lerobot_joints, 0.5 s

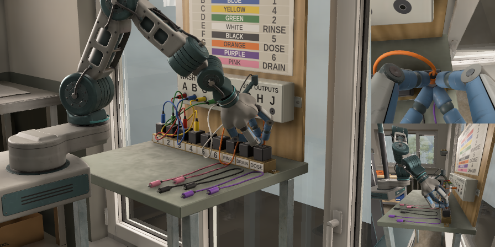R joints -5 67 19 120 -35 14 93, 583 -269 93, 65 -5 -76, -59 -67 -45, 8, tips 0 -18 155, 17 0 155, 0 9 152, -9 0 152. Torso joints 576. Base. Camera -643 -1367 523, 64 73 -23, 75 -66 -2
{"j1.pos": -4.9, "j2.pos": 67.3, "j3.pos": 19.4, "j4.pos": 119.6, "j5.pos": -34.5, "j6.pos": 13.9, "j7.pos": 93.2, "grip.pos": 5, "thumb_x.pos": 0.0, "thumb_y.pos": -18.0, "thumb_z.pos": 155.0, "index_x.pos": 17.1, "index_y.pos": 0.0, "index_z.pos": 155.2, "middle_x.pos": 0.0, "middle_y.pos": 9.3, "middle_z.pos": 152.4, "ring_x.pos": -9.3, "ring_y.pos": 0.0, "ring_z.pos": 152.4, "t1.pos": 576.5, "forward.pos": 0.0, "left.pos": 0.0, "turn_left.pos": 0.0}

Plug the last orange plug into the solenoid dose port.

{"j1.pos": -4.8, "j2.pos": 67.0, "j3.pos": 21.1, "j4.pos": 119.6, "j5.pos": -34.0, "j6.pos": 12.6, "j7.pos": 92.4, "grip.pos": 0, "thumb_x.pos": 0.0, "thumb_y.pos": -6.1, "thumb_z.pos": 148.9, "index_x.pos": -3.0, "index_y.pos": 0.0, "index_z.pos": 143.9, "middle_x.pos": 0.0, "middle_y.pos": -4.0, "middle_z.pos": 144.2, "ring_x.pos": 3.8, "ring_y.pos": 0.0, "ring_z.pos": 144.2, "t1.pos": 576.1, "forward.pos": -0.1, "left.pos": 0.0, "turn_left.pos": 0.0}
